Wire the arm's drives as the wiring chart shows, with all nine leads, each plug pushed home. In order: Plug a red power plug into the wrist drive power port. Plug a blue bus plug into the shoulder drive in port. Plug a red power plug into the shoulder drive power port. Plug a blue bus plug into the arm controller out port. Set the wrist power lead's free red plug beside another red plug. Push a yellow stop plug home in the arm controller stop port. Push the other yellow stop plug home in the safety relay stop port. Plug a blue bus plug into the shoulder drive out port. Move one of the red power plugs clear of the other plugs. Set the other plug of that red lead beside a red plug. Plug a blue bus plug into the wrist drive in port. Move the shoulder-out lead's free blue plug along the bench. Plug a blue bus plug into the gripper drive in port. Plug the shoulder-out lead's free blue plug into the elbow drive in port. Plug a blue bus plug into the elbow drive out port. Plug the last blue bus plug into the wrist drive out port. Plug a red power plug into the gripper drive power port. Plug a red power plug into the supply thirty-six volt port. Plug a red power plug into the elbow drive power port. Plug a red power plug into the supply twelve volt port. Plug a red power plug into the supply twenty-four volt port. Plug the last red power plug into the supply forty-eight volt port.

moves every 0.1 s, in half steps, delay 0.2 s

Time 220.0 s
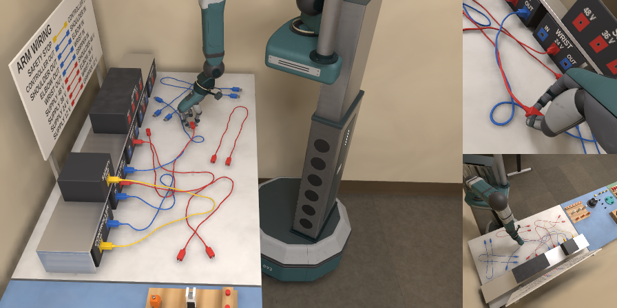C542 R468740564512599500403512477003t515533624i516557625m507545563e494597576

R538526549500514496500
R517528548499514497500
R507526535500510500500
R503516519
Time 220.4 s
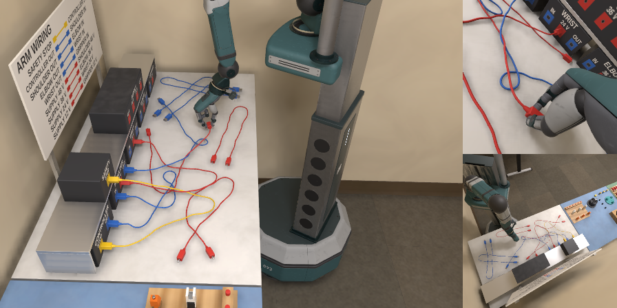C542 R481744571517599498403516484003t515533624i516557625m507545563e493599577

hold
hold
hold
hold
hold
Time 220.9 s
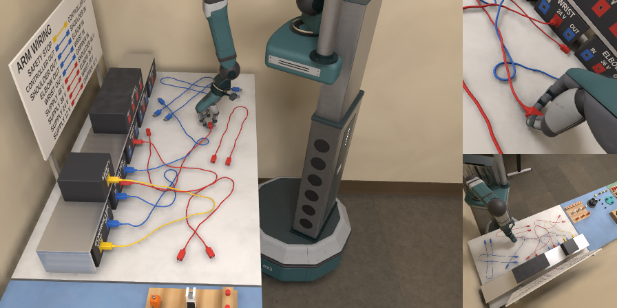C542 R481747574516599497402516487003t515533624i516557625m507545563e490603580

Rt502517495i502484494
Rt501500500i500499500
Rt500498500i500502500
Rt500496500i500504500
Rt499491499i500510499m500500502
